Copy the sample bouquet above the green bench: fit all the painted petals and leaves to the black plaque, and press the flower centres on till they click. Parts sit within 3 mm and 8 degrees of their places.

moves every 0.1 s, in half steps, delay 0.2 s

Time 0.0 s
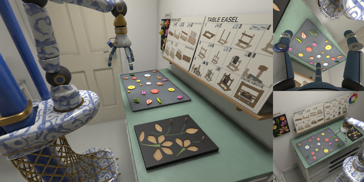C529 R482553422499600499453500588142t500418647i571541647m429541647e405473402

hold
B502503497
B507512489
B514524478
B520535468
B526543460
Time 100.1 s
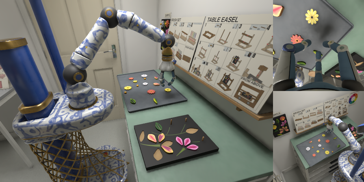C529 R542593440499600498527499404033t500471647i519511647m481511647e467497441

R493498625t500504500i499500500m501499500
R492500623t500501502
R493500619t500499502
R494500615t500507497i491495496m509495496
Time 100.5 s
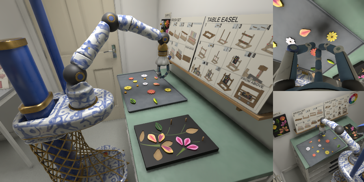C529 R540593467499600499527499404008t500483644i507504643m492505642e466503451

R494504604t500501500i502501501m499501501
R494512591t500499501
R496526573
R500538553
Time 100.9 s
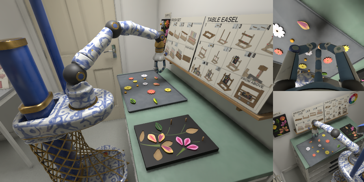C529 R539594492499600499527499404009t500485645i509506644m490506644e467513460

R500540530i501500500
R500534513
R499524504
R501516502500500500500
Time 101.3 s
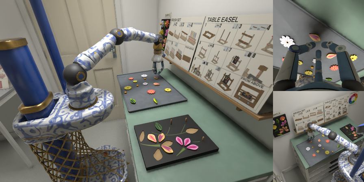C529 R538602505499600499527499404020t500482646i516509647m485509646e470524465

R500508500
R500504500
hold
R500502500
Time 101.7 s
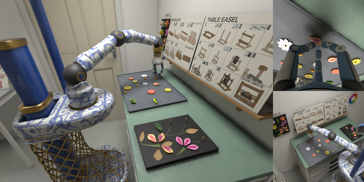C529 R538605505499600499527499404020t500482646i515509646m485509647e470525465

hold
hold
hold
Rt500482500i499500500
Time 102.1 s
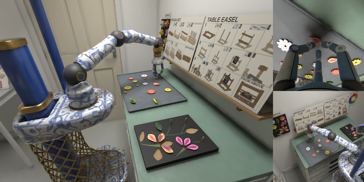C529 R538606505499600499527499404020t500482646i515509646m485509647e470525465

Rt500480501
Rt500479501
Rt500480500
hold
hold
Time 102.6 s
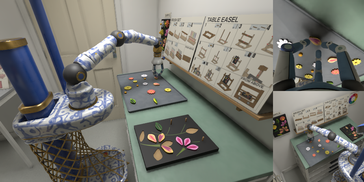C529 R538606505499600499527499404033t500462647i515509646m485509647e470525465

hold
hold
hold
R498506494
R497516492500502500500
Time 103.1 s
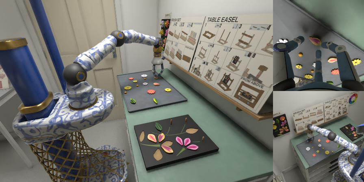C529 R538606505499600499527499404042t500448647i515509646m485509647e470525465

R498524494
R499528498
R500526500
R502522499
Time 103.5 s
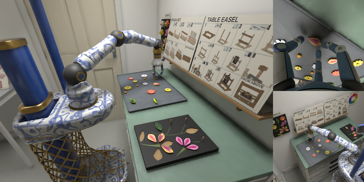C529 R538609504499600499526499403042t500448647i515509646m485509647e470525466

hold
R499502498
hold
hold
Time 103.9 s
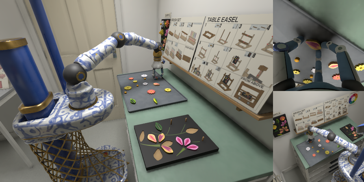C529 R538613504499600499526499403042t500448647i515509646m485509647e471527466

Rt500504500i499499500m501499500
hold
Rt500504500
Rt500504500i499499500
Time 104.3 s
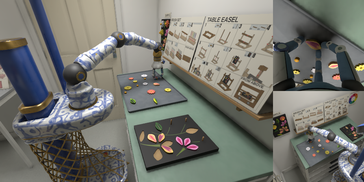C529 R538613504499600499526499403040t500450647i514508646m485509647e470527466

R500500500t500504500m501500500
Rt500504500
hold
Rt500503499m501499500
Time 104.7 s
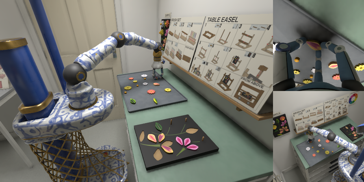C529 R538613504499600499526499403035t500455647i514508647m486508647e470527466

hold
Rt500503499
Rm500498500
hold
R500496500t500502500i499499500
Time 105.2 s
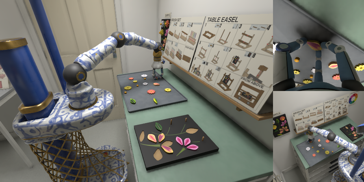C529 R538613504499600499526499403035t500456646i514508647m486508647e470527466

R499484498t500501501m501499500
R500470494500498500500
R498456482500494500500
R498452463500490500500
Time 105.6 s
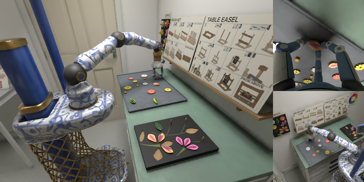C529 R538612504499600499526499403035t500456647i514508647m485508647e470526466

R496460434500482500500e479440476
R495476408500476500500e479436469
R496488391500472500500
R495496383498470501500
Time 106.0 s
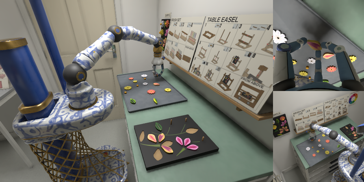C529 R537603496499600499534500406035t500456647i514508647m485508648e467516462

R494500381498468501500
R494500379498468501500
R494500381498468501500
R494500381500470500500
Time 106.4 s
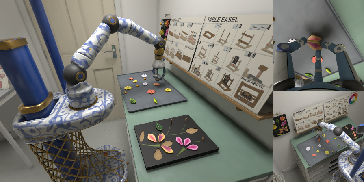C529 R536602467499600500557500418035t500456647i514508647m485508648e465501449

R494500381498470501500
R494498381498468501500
R494498381498468501500
R494500379498468501500
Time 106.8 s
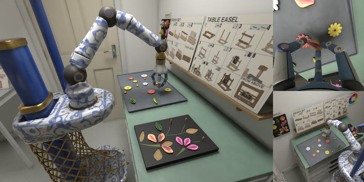C529 R535602445499600500573500431035t500456647i514508647m485508648e466495439

R494500379497468499500
R494500381500470500500
R494498381500470500500
R494500381498468501500
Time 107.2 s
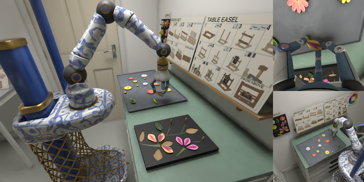C529 R533602418499600499587500451035t500456647i514508647m485508648e467491426

R494500381498468501500
R494500381498468501500
R494500379498468501500e512508449
R494498381497468499500e514510449
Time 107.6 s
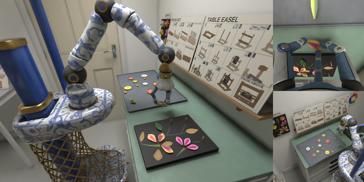C529 R532601392499600499596501473035t500456647i514508647m485508648e470490413

R494498387499470498500e511510445
R494498392500472500500
R493500403498474501500
R496502415497478499500
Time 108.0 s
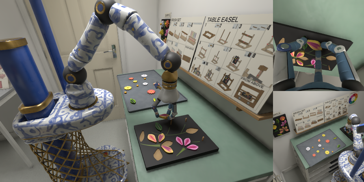C529 R531601367499600499600501497035t500456647i514508647m485508648e472492401

R496506427497482499500
R498508439498484501500
R498512458500488500500
R499516473499492498500
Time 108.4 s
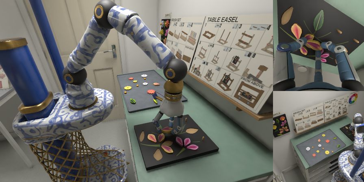C529 R529602346499600499599501516035t500456647i514508647m485508648e475497388

R499514485
R500510494
R499506498
R500504500
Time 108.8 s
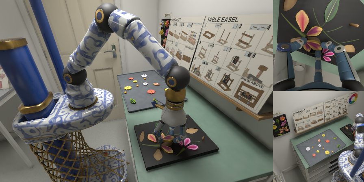C529 R529605340499600499598501521035t500456647i514508647m485508648e476499385

hold
R501502502
hold
R500500500
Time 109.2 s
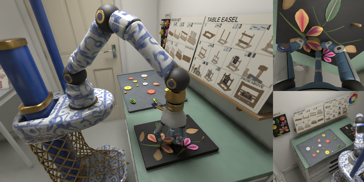C529 R529606340500600499598501521035t500456647i514508647m485508648e477499385

hold
hold
R496506501500494500500
R492510503501490502500
R494512502
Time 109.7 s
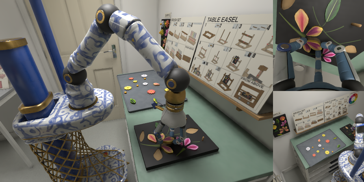C529 R529607340500600499597501523035t500456647i514508647m485508648e477499385

R496512501500498500500
R498508501
R500504500
hold
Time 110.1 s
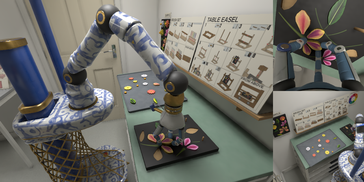C529 R528609341499600499597501526035t500456647i514508647m485508648e477500385

R500502500
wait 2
Rt500496500i501501500m499500500
hold
Rt500496500
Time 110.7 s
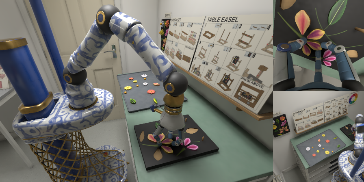C529 R528610341499600499597501526035t500456647i514508647m485508648e477500384

Rt500496500i501500500
hold
Rt500497500i501500500
Rt500497500i501501500
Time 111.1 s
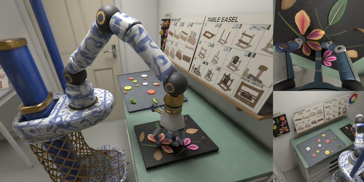C529 R528610341499600499597501526039t500451647i515509647m485508647e477500384

hold
Ri501501500
Ri501501500
hold
hold
Ri501500500
R498498501m499500500
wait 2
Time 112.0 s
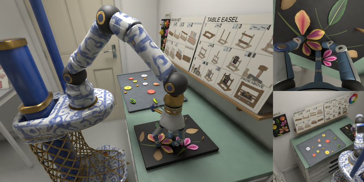C529 R528610341499600499597501526044t500447647i517510647m485508647e477500384

Rm499501500
R498500501
hold
R502500499t500501500m499501500
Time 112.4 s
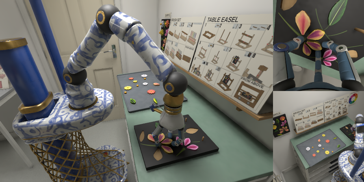C529 R528610341499600499597501526044t500447647i517510647m484508647e477500385

hold
hold
R500498500i501501500m499501500
hold
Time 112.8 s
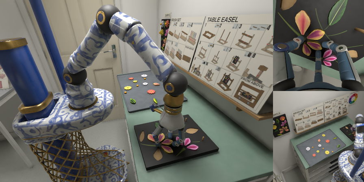C529 R528610341499600499597501526045t500448647i517510647m483509648e477500384

hold
Rm499501500
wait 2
R500486500m499501500
R498470501
R496454506500498500500
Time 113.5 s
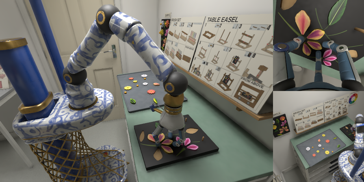C529 R528609341499600499597501526047t500448647i518511647m481511648e477500384

R492444513500494500500m499500500
R487450528500488500500
R481462543500482500500m499500500
R479480548501480502500
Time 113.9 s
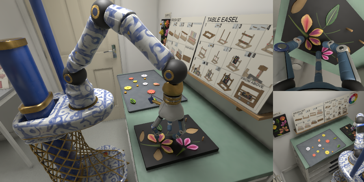C529 R527599343500600499596501529048t500448647i518511647m480511648e473495387

R477494544501482502500
R483506531501486502500
R490510520501492502500
R497506510500496500500
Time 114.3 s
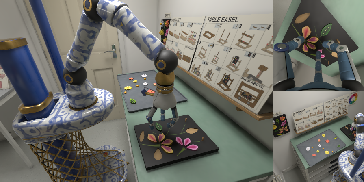C529 R522596353499600499590501543048t500448647i518511647m480511648e465488392

hold
hold
hold
Rt500510499i517509499m484510499
Rt500504499i523513499m480512499
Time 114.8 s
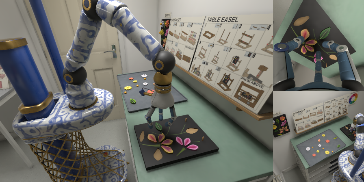C529 R522597354500600499590501544048t500448647i518511647m480511648e465488393

Rt500496499i520512500m481511499
Rt500487500i521512500m481511499
Rt500484500i519511500m482511500
Rt500484500i519511499m482511500
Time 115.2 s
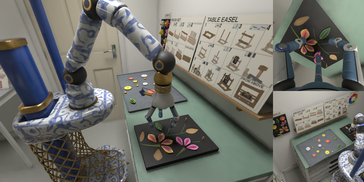C529 R522597354499600499590501544079t500450646i539523647m460523647e465488393

Rt500483500i517510499m483510500
Rt500482500i516509500m486508500
Rt500490501i510505500
Rt500496500i505503499m494503499
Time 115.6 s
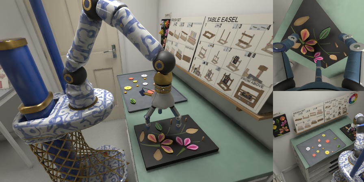C529 R522597354499600499590501544123t500431647i560535647m440535647e465488393

Rt500498500i501501500
R497496503t500512500i495497500m505497500
R495488510t500513499i490494500m510494500
R489486523t500510499i490494500m510494500
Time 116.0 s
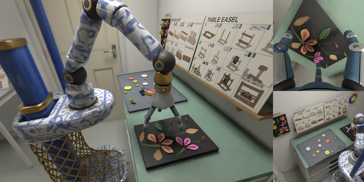C529 R522597354499600499590501544142t500420647i571541646m430541647e465488393

R482488538t500506499i491495499m509495499
R475492551t500504500i490494500m509495500
R469496564t500505500i490494500m510494500
R463500576t500505500i490494500m510494500
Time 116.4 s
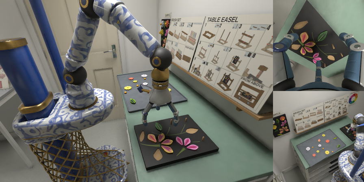C529 R519594359500600498590501544118t500433647i559534647m442534647e461485395

R460500586t500507500i490494500m510494500
R457500589t500508500i490494500m510494500
R453500591t500508500i490494500m510494500
R454500592t500508500i490494500m510494500
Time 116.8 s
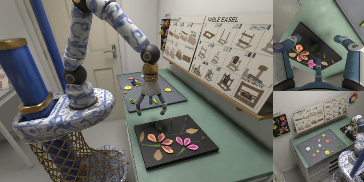C529 R511594375500600498590501544095t500441647i546527647m454527647e452480401

R457500594503500503500t500508500i490494500m510494500
R456500592t500509500i489494500m511494500
R458500587t500512500i495498500m505497500
R460502580t500512500i496498500m504498500
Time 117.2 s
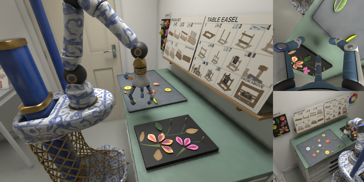C529 R501594396500600498590501544069t500451647i534520647m466520647e441476406

R466508571t500512500m502499500
R472516561t500507498i488493496m512493496
R477526550t500502500i499499500m501499500
R485532535t500501500
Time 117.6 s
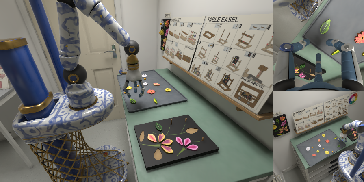C529 R493595413500600498590501544050t500466647i528516647m472516647e435475409

R490536520
R495532510
R498522505m499501500
R501512502
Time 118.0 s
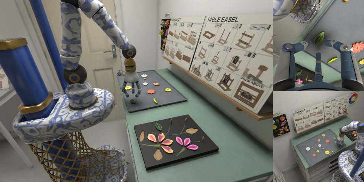C529 R489601421499600499590501544044t500469646i526515647m474514647e438475411

R500508500
R500506500
hold
R500502500
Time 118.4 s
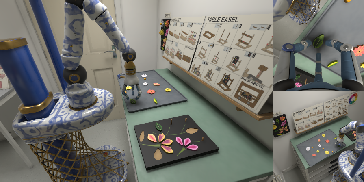C529 R489605422499600499590501544045t500469646i526515647m474515647e442476413

hold
hold
hold
R504514499
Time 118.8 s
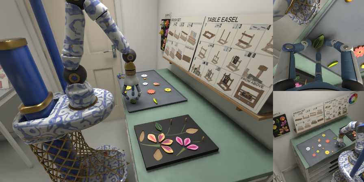C529 R489606422499600499590501544045t500469646i526515647m473515647e442477413

R506528498499500498500
R506532500
R502526499
R500516500
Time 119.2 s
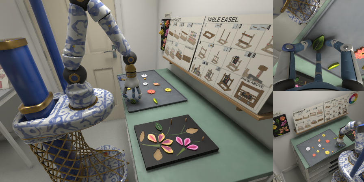C529 R489610422500600499590501544045t500469646i526515647m473515647e445478414

hold
hold
hold
Rt500504500i496498500m504497500
hold
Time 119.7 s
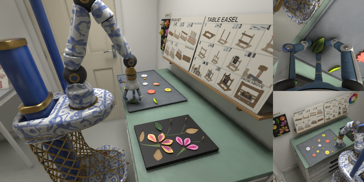C529 R490613422500600499590501544045t500469646i526515647m473515647e449479415

Rt500504500i495497500m504498500
Rt500504500i495497500m505498500
Rt500504500i495497500m504498500
Rt500500501i499499500m501499500
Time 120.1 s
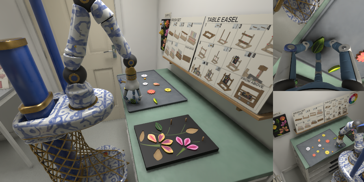C529 R490613422500600499590501544036t500474646i522513647m477513647e449479415

Rt500502499i496498498m503498498
hold
Ri497498498
Ri499498499m501498499
hold
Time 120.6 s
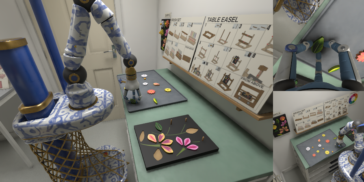C529 R490613422500600499590501544033t500474647i520512647m480512646e449479415

hold
R499484498
R501468497500502500500
R509454488500508500500
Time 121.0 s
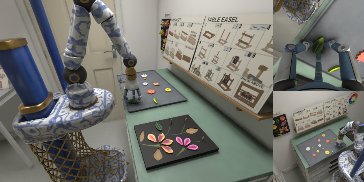C529 R489612422500600499590501544033t500474647i520512646m479512646e449479415

R522446478500516500500
R542454458501532502500i500497500m500498500
R559468439501548502500
R575482425500558500500
